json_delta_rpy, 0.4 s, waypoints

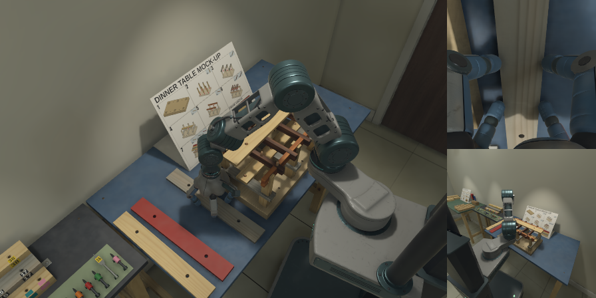R 504 126 844, 0 0 -100, 84 55 0, 77, tips 0 -48 158, 48 0 158, 0 48 157, -48 0 157. Base. Camera 162 686 1881, 30 -57 -76, -88 -47 0

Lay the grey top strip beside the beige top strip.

{"arm": {"position": {"x": 0.0, "y": 0.0, "z": -0.2}, "grip": 0.44, "thumb": {"thumb_x": 0.0, "thumb_y": 5.0, "thumb_z": -1.0}, "index": {"index_x": -6.7, "index_y": 0.0, "index_z": -1.6}, "middle": {"middle_x": 0.0, "middle_y": -6.7, "middle_z": 0.0}, "ring": {"ring_x": 6.7, "ring_y": 0.0, "ring_z": 0.0}}}
